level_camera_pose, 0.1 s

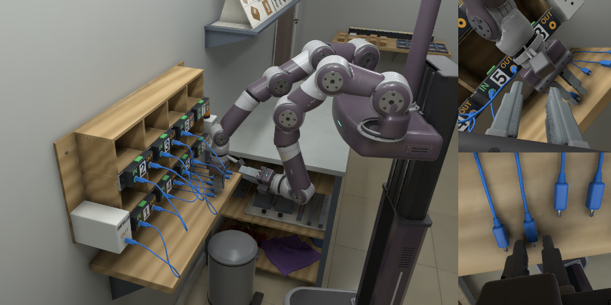R -10 878 1312, 2 100 0, 32 -1 95, 21. L 79 756 1225, -80 8 60, 40 81 42, 30. Base. Camera 902, 2 48 88, 100 -3 0
R497720578502600500532499595021 L520689556420508560540581542030 B500500500

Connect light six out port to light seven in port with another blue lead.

R497723578501600500532500595021 L520689556420508560540582542030
